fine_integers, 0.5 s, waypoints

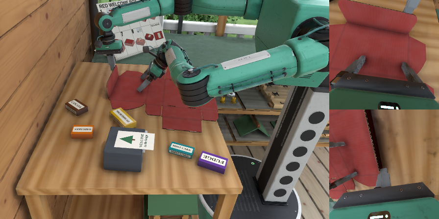R 764 -129 61, -15 2 -99, 99 -5 -15, 0. L 625 -84 18, 59 -3 -81, -5 -100 0, 110. Base. Camera 571 1011 605, -5 -83 -55, -100 0 8
76388,-12945,6150,-21846,-20830,1484,0,62537,-8387,1808,29693,-812,9715,10978,0,0,0

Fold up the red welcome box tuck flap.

71758,-12775,3715,-21872,-21032,1281,15,62662,-8284,554,29878,-660,9536,11000,7,0,3
